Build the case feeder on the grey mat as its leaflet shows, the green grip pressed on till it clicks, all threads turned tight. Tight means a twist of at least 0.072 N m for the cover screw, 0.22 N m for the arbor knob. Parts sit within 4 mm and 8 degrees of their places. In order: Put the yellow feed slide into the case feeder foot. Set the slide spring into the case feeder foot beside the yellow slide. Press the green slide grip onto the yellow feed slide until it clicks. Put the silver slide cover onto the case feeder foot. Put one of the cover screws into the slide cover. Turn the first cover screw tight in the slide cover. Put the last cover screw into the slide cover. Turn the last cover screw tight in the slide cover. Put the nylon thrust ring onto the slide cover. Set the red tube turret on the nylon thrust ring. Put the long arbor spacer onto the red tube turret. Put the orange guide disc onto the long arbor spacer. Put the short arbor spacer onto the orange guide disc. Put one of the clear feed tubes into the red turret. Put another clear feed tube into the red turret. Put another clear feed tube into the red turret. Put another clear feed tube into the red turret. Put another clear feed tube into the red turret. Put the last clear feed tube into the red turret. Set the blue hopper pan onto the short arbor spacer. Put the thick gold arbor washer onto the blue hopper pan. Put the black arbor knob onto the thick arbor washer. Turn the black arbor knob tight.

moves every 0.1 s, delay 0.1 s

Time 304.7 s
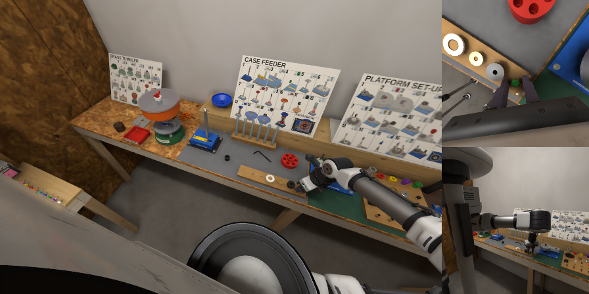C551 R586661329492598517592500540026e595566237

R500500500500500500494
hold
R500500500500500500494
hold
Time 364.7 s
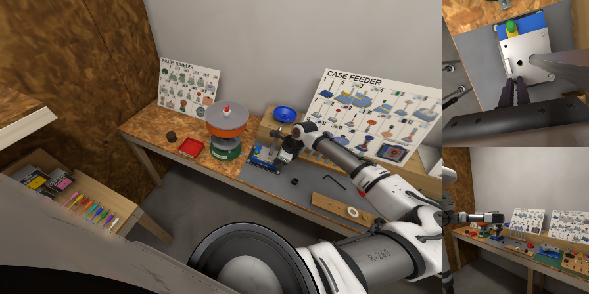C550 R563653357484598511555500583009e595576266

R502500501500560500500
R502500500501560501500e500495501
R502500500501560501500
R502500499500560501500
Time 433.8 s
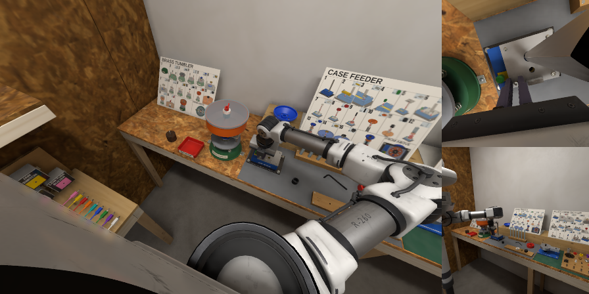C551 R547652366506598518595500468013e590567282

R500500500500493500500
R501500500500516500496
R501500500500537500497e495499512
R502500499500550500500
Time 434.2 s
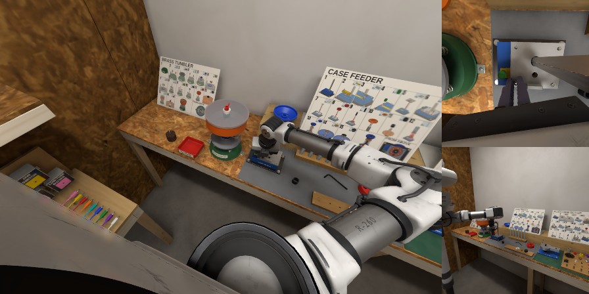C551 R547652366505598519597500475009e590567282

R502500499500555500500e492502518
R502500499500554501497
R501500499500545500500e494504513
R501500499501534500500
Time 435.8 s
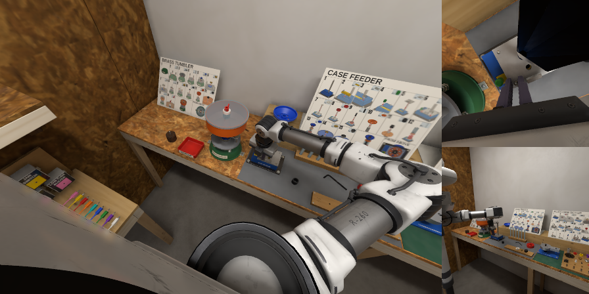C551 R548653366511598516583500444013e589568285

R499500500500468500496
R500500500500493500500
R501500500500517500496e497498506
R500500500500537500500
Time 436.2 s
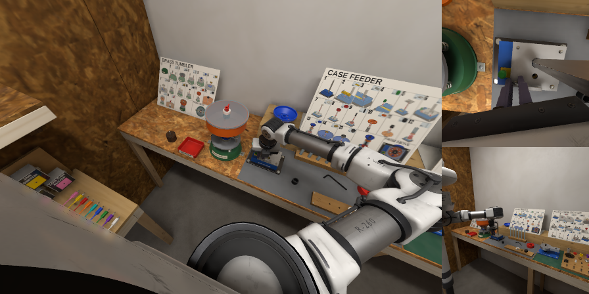C551 R547653366503598519599500484013e590568281

R502500499500549500497e494499514
R502500499500555501500
R502500498500554501500e492504517
R501500499500545500500
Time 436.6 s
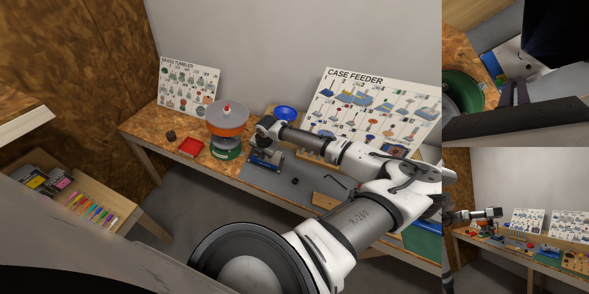C551 R548652365514598513570500429009e588568287

R501500499501532500504
R500500500501507500500
R500500501500483500500e502498496
R499500501500463500500
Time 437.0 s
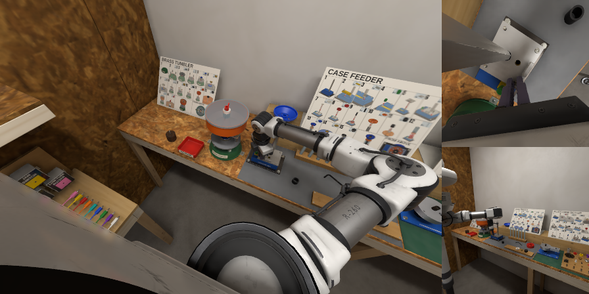C551 R548652365518598507537500407012e586569290

R498500501500451500500e507494485
R498500501500445500500
R499500502500445499500e505495487
R499500501500455500500
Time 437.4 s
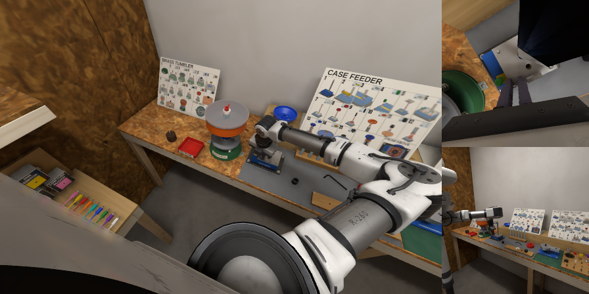C550 R547652366511598515582500443012e589568285

R498500500500469500496
R499500500500493500500
R500500500500516500500e498498505
R501500500500537500497
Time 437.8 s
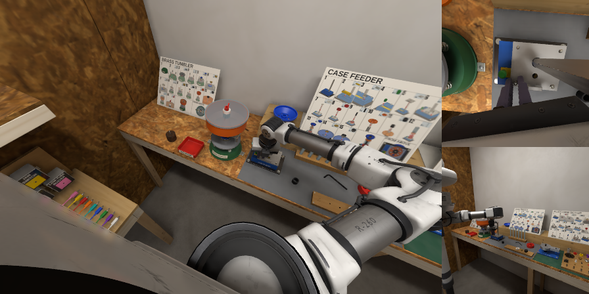C550 R547652366504598519598500480009e590567282

R502500499500550501500e494501514
R502500499500555501500
R502500499500554500500e492504517
R501500499501545500500
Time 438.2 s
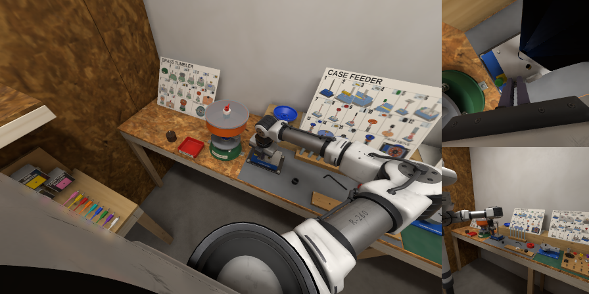C551 R548652365515598511563500422008e587569288

R501500499501531500505
R500500500501507500500
R500500501500484500500e502496496
R499500501500463500500
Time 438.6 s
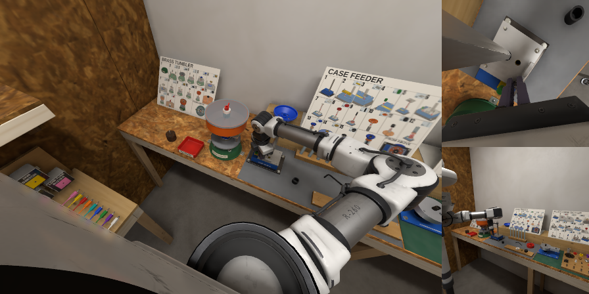C551 R548652365518598507537500407008e586569290

R499500502500450500500e507494485
R498500501500445500500
R498500501500446500500e506494485
R498501501500455500500
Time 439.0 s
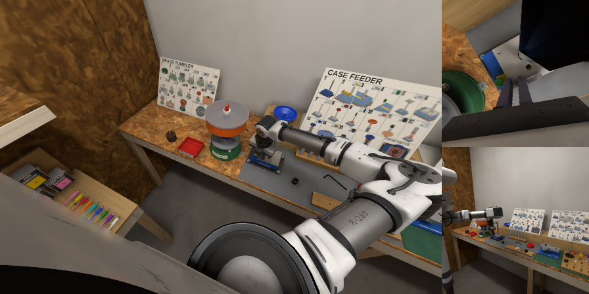C551 R547652366509598517588500452013e589568283

R499500501500468499496
R500500500500493500500
R501500499500516500496
R501500499500537500497e496499510
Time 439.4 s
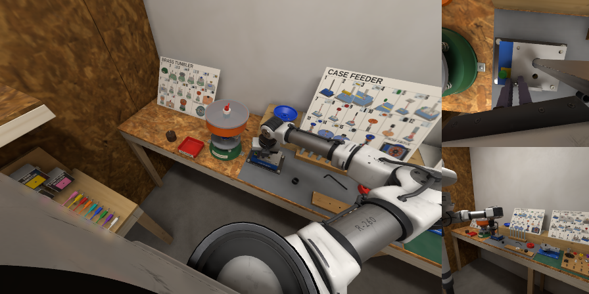C551 R547652366504598519598500480009e590567282

R502500499500550500500
R502500498500556501500e493502516
R501500498500555501500
R501500498500545500500e494505513
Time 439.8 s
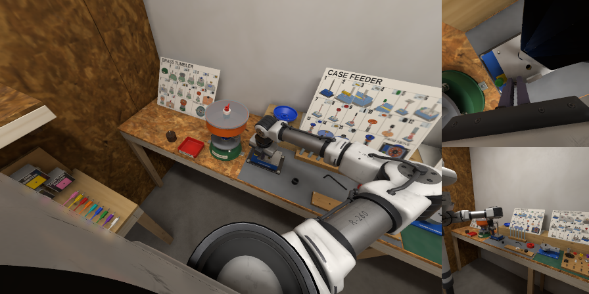C551 R548652365515598512563500422008e587569288

R500500499500533500500
R500500499500518500500
hold
hold
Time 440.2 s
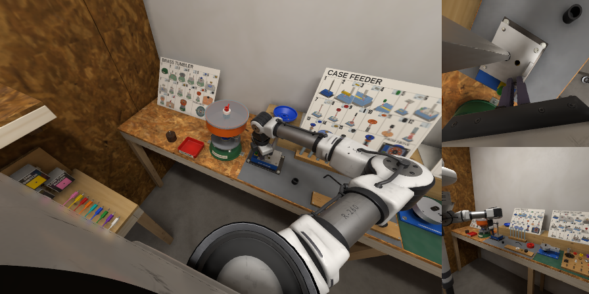C551 R548653365519598505527499404008e586571291

hold
hold
R500500500500489500505e502496496
R499500501500476500500
R499500501500461500500e505493489
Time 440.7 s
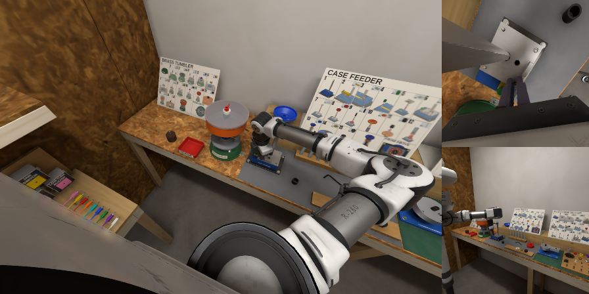C551 R548652365518598506532500405008e586570290

R498500502500451500500
R499500501500445500500e507496484
R499500501499446500500
R499500501500455500500e504496489
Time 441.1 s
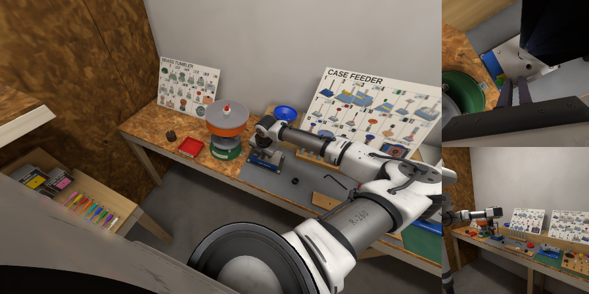C551 R547653366509598517588500452013e589568283

R498500501500468500496
R500500500500493500500
R501500500500517500496
R501500499500537500500
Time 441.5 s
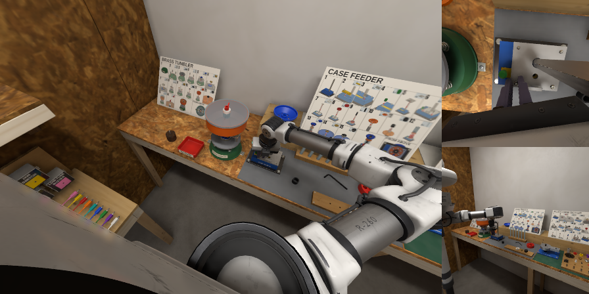C551 R547652366503598519598500480009e590567282

R502500499500549500497e495501513
R502501499500555500500
R501501498500554500500e493503516
R501501499501545500500
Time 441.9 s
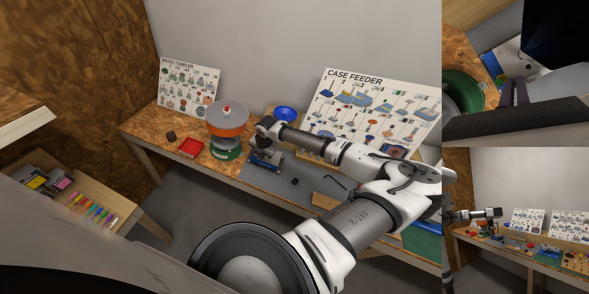C550 R548653365515598512563499422008e587569288

R501501499500531500505
R500500500500507501500
R500500501500484501500e503496494
R499500501500463500500
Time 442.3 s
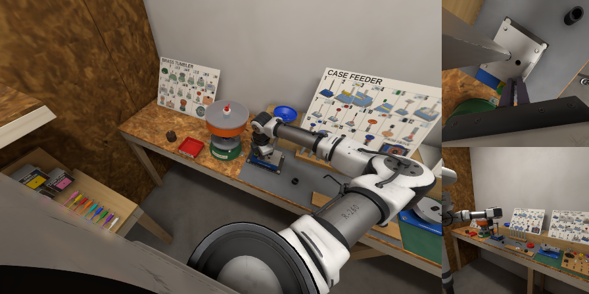C551 R548652365517598507537500407010e586570289

R499500502500451500500e507493485
R498500502500445500500
R498500501500446500500e506495485
R498500500500455500500
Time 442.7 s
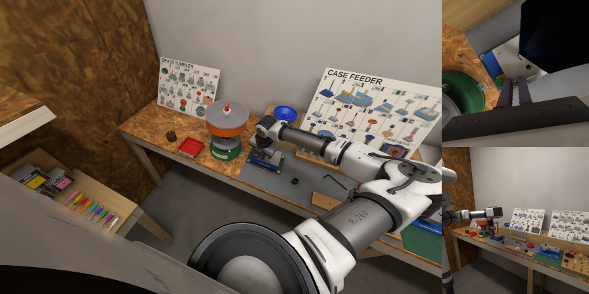C551 R547652366509598516588500452013e589567284

R499500500500468500496
R500500500500492500500
R501500500500516500496
R501500500500537500500e496497510
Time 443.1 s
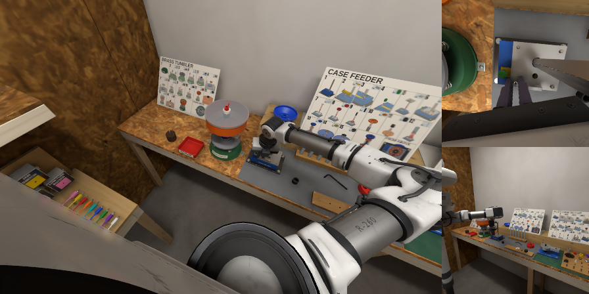C551 R547652366504598519598500481013e590567282

R501500499500550500497
R502500499500556500500e492502518
R502500499501555500500
R501500499501545500497
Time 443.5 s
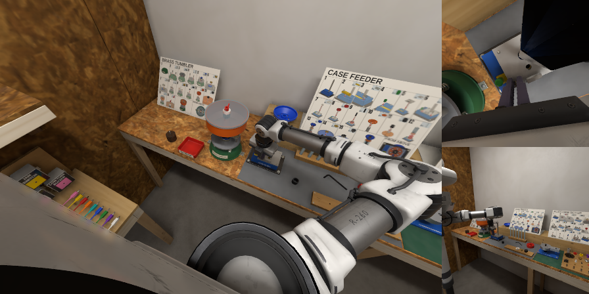C551 R548652365515598511563499422008e587568288

R501500499501533500500e496505508
R500500499500518500500
hold
R500500500
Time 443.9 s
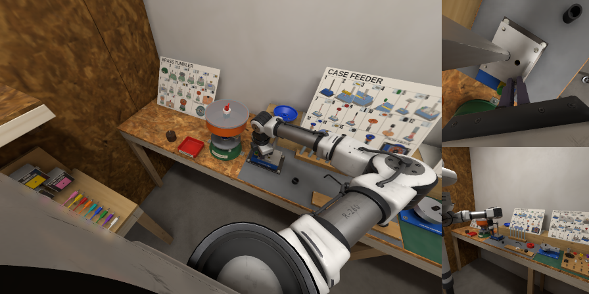C551 R548652365519598505527499404008e586569291

hold
R500500500500500500505
hold
hold
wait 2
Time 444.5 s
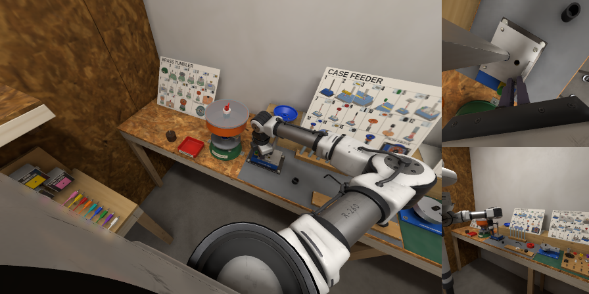C551 R548652365519598505527499404013e586569291

hold
R500500500500498500500
R500500501500487500500
R500500501500474500500e504495492
R499500501500458500500
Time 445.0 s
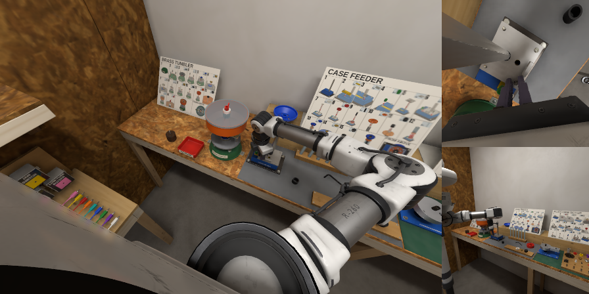C551 R548652365518598506533500406013e586569290

R499500501500448500500e506493486
R498500501500452500500
R499500501500463500496
R499501501500479500500
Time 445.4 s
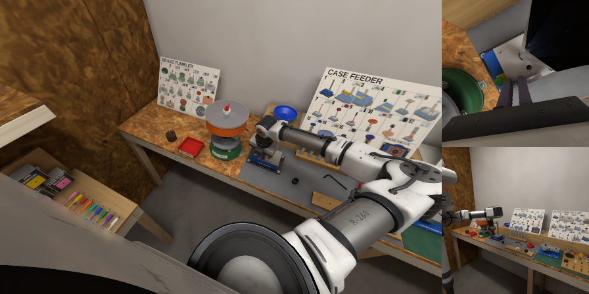C551 R548652366511598516583500444013e588567285

R500500500500492500496
R500500500
hold
R500500500500501500497
